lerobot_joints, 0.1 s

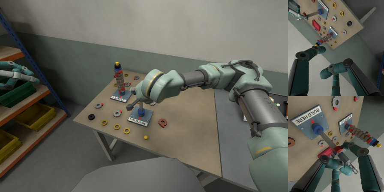R joints 90 29 -87 130 86 -113 128, 516 -64 183, 68 11 -73, 72 9 69, 45, tips 0 28 102, 28 12 150, -30 14 150. L joints 87 75 -59 104 137 -89 8, 498 336 314, 45 -55 -70, -45 54 -71, 55, tips 0 -28 102, 34 -20 147, -34 -20 147. Torso joints 317. Base. Head -9 43. Camera 107 -11 557, 72 -11 -68, -15 -99 0
{"right_j1.pos": 90.2, "right_j2.pos": 29.2, "right_j3.pos": -87.1, "right_j4.pos": 129.9, "right_j5.pos": 85.6, "right_j6.pos": -113.5, "right_j7.pos": 128.2, "right_grip.pos": 32, "right_thumb_x.pos": 0.0, "right_thumb_y.pos": 27.9, "right_thumb_z.pos": 102.0, "right_index_x.pos": 28.3, "right_index_y.pos": 12.3, "right_index_z.pos": 150.0, "right_middle_x.pos": -29.6, "right_middle_y.pos": 14.5, "right_middle_z.pos": 150.5, "left_j1.pos": 87.2, "left_j2.pos": 74.9, "left_j3.pos": -58.9, "left_j4.pos": 104.1, "left_j5.pos": 137.1, "left_j6.pos": -88.7, "left_j7.pos": 8.2, "left_grip.pos": 39, "left_thumb_x.pos": 0.0, "left_thumb_y.pos": -28.0, "left_thumb_z.pos": 102.5, "left_index_x.pos": 34.1, "left_index_y.pos": -19.9, "left_index_z.pos": 146.9, "left_middle_x.pos": -34.1, "left_middle_y.pos": -19.6, "left_middle_z.pos": 147.0, "t1.pos": 316.9, "forward.pos": 0.0, "left.pos": 0.0, "turn_left.pos": 0.0, "pan.pos": -8.9, "tilt.pos": 42.8}

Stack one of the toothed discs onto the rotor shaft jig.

{"right_j1.pos": 82.9, "right_j2.pos": 29.4, "right_j3.pos": -90.0, "right_j4.pos": 129.7, "right_j5.pos": 75.8, "right_j6.pos": -112.1, "right_j7.pos": 127.7, "right_grip.pos": 22, "right_thumb_x.pos": 0.0, "right_thumb_y.pos": 27.9, "right_thumb_z.pos": 101.3, "right_index_x.pos": 18.6, "right_index_y.pos": 11.3, "right_index_z.pos": 147.8, "right_middle_x.pos": -20.3, "right_middle_y.pos": 13.2, "right_middle_z.pos": 148.6, "left_j1.pos": 87.7, "left_j2.pos": 74.7, "left_j3.pos": -58.9, "left_j4.pos": 103.9, "left_j5.pos": 137.4, "left_j6.pos": -89.3, "left_j7.pos": 8.7, "left_grip.pos": 39, "left_thumb_x.pos": 0.0, "left_thumb_y.pos": -28.0, "left_thumb_z.pos": 102.5, "left_index_x.pos": 34.1, "left_index_y.pos": -20.0, "left_index_z.pos": 146.8, "left_middle_x.pos": -34.6, "left_middle_y.pos": -20.1, "left_middle_z.pos": 147.2, "t1.pos": 312.6, "forward.pos": 0.0, "left.pos": 0.0, "turn_left.pos": 0.0, "pan.pos": -8.8, "tilt.pos": 42.8}
